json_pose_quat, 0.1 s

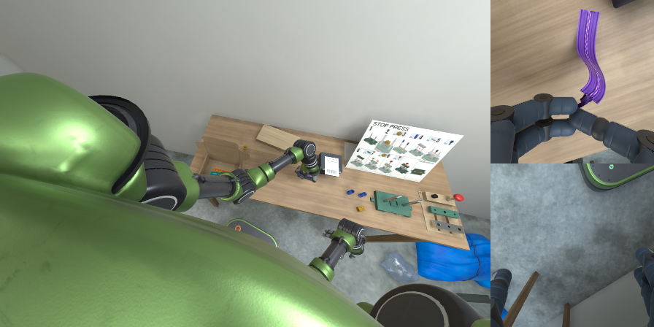R 308 -393 -15, 0 -2 -100, 31 95 -2, 126, tips 0 -75 146, 12 74 147, -12 74 146. L 524 -97 77, -2 -4 -100, -18 -98 4, 0, tips 0 6 128, 12 -4 130, -12 -3 129. Base. Camera 87 28 919, 38 21 -90, 48 -88 0
{"right": {"position": [0.308, -0.393, -0.015], "rotation": [0.000, -0.159, -0.987, 0.009], "gripper": 0.126, "thumb": [0.000, -0.075, 0.146], "index": [0.012, 0.074, 0.147], "middle": [-0.012, 0.074, 0.146]}, "left": {"position": [0.524, -0.097, 0.077], "rotation": [0.020, 0.996, -0.092, -0.008], "gripper": 0.000, "thumb": [0.000, 0.006, 0.128], "index": [0.012, -0.004, 0.130], "middle": [-0.012, -0.003, 0.129]}, "base": [0.000, 0.000, 0.000]}

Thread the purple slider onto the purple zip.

{"right": {"middle": [-0.012, 0.074, 0.147]}, "left": {"position": [0.493, -0.153, 0.093], "rotation": [0.018, 0.963, -0.267, -0.012], "thumb": [0.000, 0.004, 0.127], "index": [0.012, -0.002, 0.129], "middle": [-0.012, -0.002, 0.129]}}
